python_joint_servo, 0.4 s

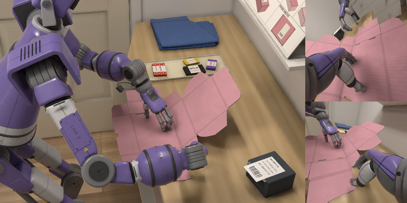R joints 48 41 -17 80 87 -75 -43, 487 -239 803, -20 29 -94, 65 76 10, 41, tips 15 21 124, 21 77 125, 4 77 125, -12 75 121. L joints 43 28 -42 112 31 -65 -12, 433 34 767, 12 6 -99, -54 84 -1, 83, tips 15 2 124, 21 -96 126, 4 -96 125, -12 -97 122. Torso joints 424. Base. Camera 143 -1427 2023, 15 78 -61, 98 -18 0
right.servo_j([0.841, 0.722, -0.289, 1.402, 1.521, -1.309, -0.743])
right.gripper.move(0.041)
right.move_thumb(0.015, 0.021, 0.124)
right.move_index(0.021, 0.077, 0.125)
right.move_middle(0.004, 0.077, 0.125)
right.move_ring(-0.012, 0.075, 0.121)
left.servo_j([0.742, 0.486, -0.740, 1.957, 0.549, -1.130, -0.204])
left.gripper.move(0.083)
left.move_thumb(0.015, 0.002, 0.124)
left.move_index(0.021, -0.096, 0.126)
left.move_middle(0.004, -0.096, 0.125)
left.move_ring(-0.012, -0.097, 0.122)
torso.move(0.424)
base.move(0.000, 0.000, 0.000)

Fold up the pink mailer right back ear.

right.servo_j([1.069, 0.555, -0.396, 1.052, 1.442, -1.322, -0.840])
right.gripper.move(0.036)
right.move_index(0.021, 0.073, 0.125)
right.move_middle(0.004, 0.073, 0.126)
right.move_ring(-0.012, 0.073, 0.121)
left.servo_j([0.736, 0.483, -0.746, 1.936, 0.539, -1.119, -0.207])
left.gripper.move(0.082)
left.move_thumb(0.016, 0.001, 0.124)
left.move_index(0.021, -0.097, 0.126)
left.move_middle(0.004, -0.095, 0.125)
